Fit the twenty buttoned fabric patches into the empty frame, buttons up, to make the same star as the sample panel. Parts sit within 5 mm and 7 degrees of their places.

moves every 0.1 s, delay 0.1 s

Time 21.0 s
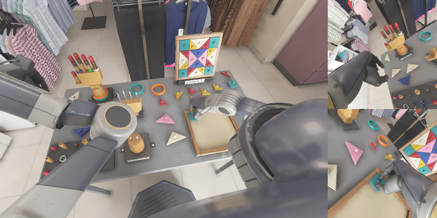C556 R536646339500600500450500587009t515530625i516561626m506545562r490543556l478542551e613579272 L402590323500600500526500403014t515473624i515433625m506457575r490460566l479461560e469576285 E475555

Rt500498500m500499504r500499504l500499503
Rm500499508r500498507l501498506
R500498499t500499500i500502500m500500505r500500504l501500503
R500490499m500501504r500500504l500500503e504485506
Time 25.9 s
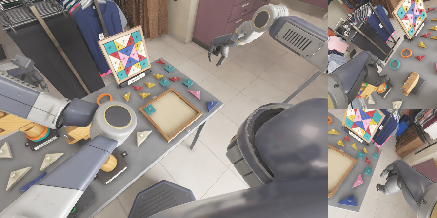C556 R556599378500600500443500582014t515526625i516567626m506544574r490540566l479540559e610549289 L402589322500600500526500403014t515473624i515433625m506457575r490460566l479461560e469575285 E475555

E550499
E578499
E592499
E583499
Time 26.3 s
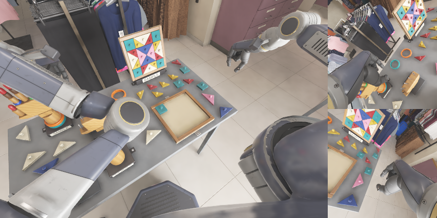C556 R588599361500600500462500593014t515526625i516567626m506544574r490540566l479540559e621549263 L425589342500600500504500400014t515473624i515433625m506457575r490460566l479461560e483575291 E488555

E556499
hold
hold
hold
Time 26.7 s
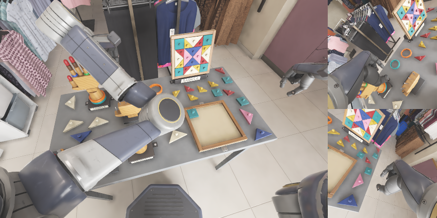C555 R617599336500600500486500599014t515526625i516567626m506544574r490540566l479540559e626549233 L455589356500600500480500402014t515473624i515433625m506457575r490460566l479461560e498576293 E502555

hold
hold
hold
L492501496500497500500
L483505493500493500500
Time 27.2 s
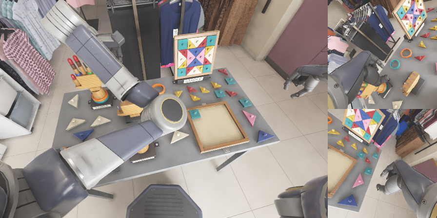C555 R618599335500600500486500599014t515526625i516567626m506544574r490540566l479540559e626549232 L454590356500600500481500402014t515473624i515433625m506457575r490460566l479461560e499576293 E502555

L472515490500489500500
L464524486500485500500
L460528485500483500500e493517499
L459529485500482500500e493516499
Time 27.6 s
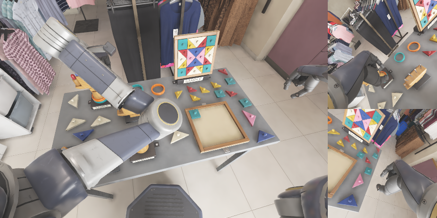C555 R618599335500600500486500599014t515526625i516567626m506544574r490540566l479540559e626549232 L440599351500600500502500400014t515473624i515433625m506457575r490460566l479461560e496582293 E502555

L459529484500482500500e492518499
L459529484500482501500e490518499
L459529485500482501500e490517499
L460530485500483500500e489516499
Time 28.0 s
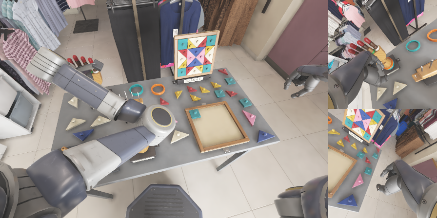C555 R618599335500600500486500599014t515526625i516567626m506544574r490540566l479540559e626549232 L422612345500600500529500404014t515473624i515433625m506457575r490460566l479461560e492590293 E502555

L459530484500483500500e488515500
L459529484500482501500e487514501
L460529485500482501500e487513501
L461530486501483500500e486512501
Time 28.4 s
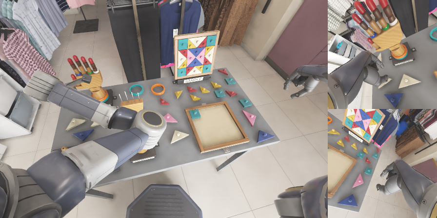C555 R618599335500600500486500599014t515526625i516567626m506544574r490540566l479540559e626549232 L405625338500600500554500416014t515473624i515433625m506457575r490460566l479461560e486596294 E502555

L463532486501483500500e486512500
L466534487500483501500e488511499
L477529491500487501500
L488521495500491500500
